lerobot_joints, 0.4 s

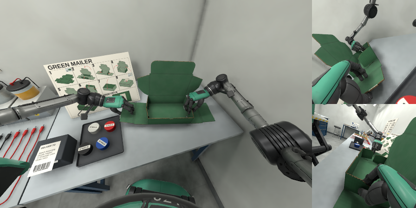R joints 59 18 -37 43 94 -102 -81, 507 -120 44, -35 22 -91, -15 95 29, 0, tips 18 39 123, 22 51 126, 5 50 123, -10 40 60, -15 31 69. L joints 60 72 -79 94 148 -47 -100, 454 226 43, 15 -38 -91, -16 90 -40, 37, tips 16 -20 124, 24 -72 125, 6 -71 125, -10 -40 66, -22 -39 60. Torso joints 259. Base. Head 8 42. Camera 126 12 511, 66 10 -74, 14 -99 -1
{"right_j1.pos": 59.3, "right_j2.pos": 18.1, "right_j3.pos": -37.3, "right_j4.pos": 43.4, "right_j5.pos": 94.0, "right_j6.pos": -101.8, "right_j7.pos": -80.9, "right_grip.pos": 0, "right_thumb_x.pos": 17.7, "right_thumb_y.pos": 39.1, "right_thumb_z.pos": 122.8, "right_index_x.pos": 22.4, "right_index_y.pos": 51.0, "right_index_z.pos": 125.9, "right_middle_x.pos": 4.9, "right_middle_y.pos": 49.5, "right_middle_z.pos": 123.2, "right_ring_x.pos": -9.7, "right_ring_y.pos": 40.1, "right_ring_z.pos": 59.7, "right_little_x.pos": -15.5, "right_little_y.pos": 30.6, "right_little_z.pos": 69.2, "left_j1.pos": 60.1, "left_j2.pos": 72.1, "left_j3.pos": -79.4, "left_j4.pos": 93.8, "left_j5.pos": 147.8, "left_j6.pos": -47.3, "left_j7.pos": -100.1, "left_grip.pos": 39, "left_thumb_x.pos": 15.5, "left_thumb_y.pos": -19.6, "left_thumb_z.pos": 124.2, "left_index_x.pos": 23.9, "left_index_y.pos": -71.6, "left_index_z.pos": 125.4, "left_middle_x.pos": 6.0, "left_middle_y.pos": -71.5, "left_middle_z.pos": 125.0, "left_ring_x.pos": -10.3, "left_ring_y.pos": -40.3, "left_ring_z.pos": 65.9, "left_little_x.pos": -21.7, "left_little_y.pos": -38.8, "left_little_z.pos": 59.6, "t1.pos": 259.3, "forward.pos": 0.0, "left.pos": 0.0, "turn_left.pos": 0.0, "pan.pos": 8.0, "tilt.pos": 42.1}

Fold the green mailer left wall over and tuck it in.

{"right_j1.pos": 59.3, "right_j2.pos": 18.4, "right_j3.pos": -40.4, "right_j4.pos": 46.9, "right_j5.pos": 89.7, "right_j6.pos": -100.4, "right_j7.pos": -74.9, "right_grip.pos": 0, "right_thumb_x.pos": 20.3, "right_thumb_y.pos": 71.4, "right_thumb_z.pos": 105.1, "right_index_x.pos": 18.1, "right_index_y.pos": 30.4, "right_index_z.pos": 115.6, "right_middle_x.pos": 4.7, "right_middle_y.pos": 34.8, "right_middle_z.pos": 114.3, "right_ring_x.pos": -10.0, "right_ring_y.pos": 40.1, "right_ring_z.pos": 60.2, "right_little_x.pos": -16.0, "right_little_y.pos": 31.3, "right_little_z.pos": 71.2, "left_j1.pos": 71.2, "left_j2.pos": 73.1, "left_j3.pos": -81.9, "left_j4.pos": 106.2, "left_j5.pos": 137.8, "left_j6.pos": -42.0, "left_j7.pos": -80.3, "left_grip.pos": 20, "left_thumb_x.pos": 16.0, "left_thumb_y.pos": -33.8, "left_thumb_z.pos": 122.2, "left_index_x.pos": 22.8, "left_index_y.pos": -65.6, "left_index_z.pos": 124.2, "left_middle_x.pos": 6.0, "left_middle_y.pos": -66.2, "left_middle_z.pos": 123.8, "left_ring_x.pos": -10.3, "left_ring_y.pos": -40.4, "left_ring_z.pos": 62.9, "left_little_x.pos": -20.7, "left_little_y.pos": -38.8, "left_little_z.pos": 56.6, "t1.pos": 258.8, "forward.pos": 0.1, "left.pos": -0.1, "turn_left.pos": 0.0, "pan.pos": 8.0, "tilt.pos": 42.1}
